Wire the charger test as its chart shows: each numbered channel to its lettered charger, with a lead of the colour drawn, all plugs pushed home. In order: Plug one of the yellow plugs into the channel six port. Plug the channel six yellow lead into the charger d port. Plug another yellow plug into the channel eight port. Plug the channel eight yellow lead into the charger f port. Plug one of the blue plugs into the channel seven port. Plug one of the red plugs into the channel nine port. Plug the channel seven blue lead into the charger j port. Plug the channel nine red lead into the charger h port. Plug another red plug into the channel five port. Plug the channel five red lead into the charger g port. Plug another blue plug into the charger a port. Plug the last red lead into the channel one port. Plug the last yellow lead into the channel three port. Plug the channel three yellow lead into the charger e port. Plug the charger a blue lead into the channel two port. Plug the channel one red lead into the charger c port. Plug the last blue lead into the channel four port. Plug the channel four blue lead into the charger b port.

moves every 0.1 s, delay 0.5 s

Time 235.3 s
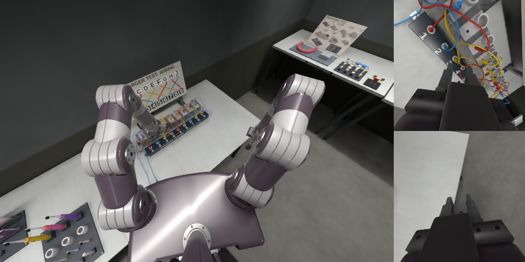C558 R589682356523588541588500452032e569563320 L436689366497596528517473595032e441570323

hold
hold
hold
L499499499500500500500
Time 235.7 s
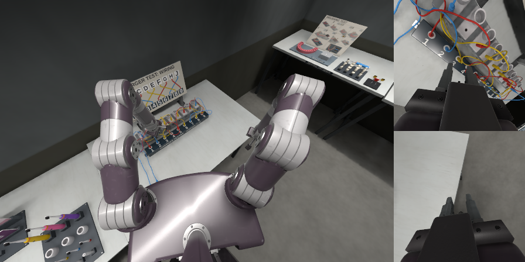C558 R589682356523588541588500452032e569563320 L436689365497597526527476593032e441568325

B502501507
B507503522
B512505539
B515506551
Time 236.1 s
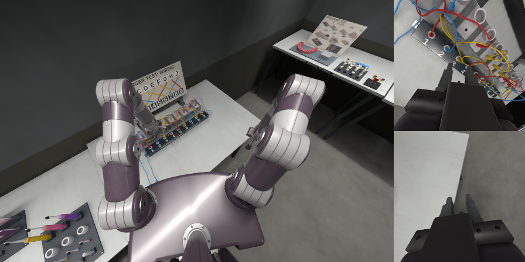C558 R589682356523588541588500452032e569563320 L437689365496597526527476593032e441568325

L498501501 B517507558
B518507558
B516506551
B511505537
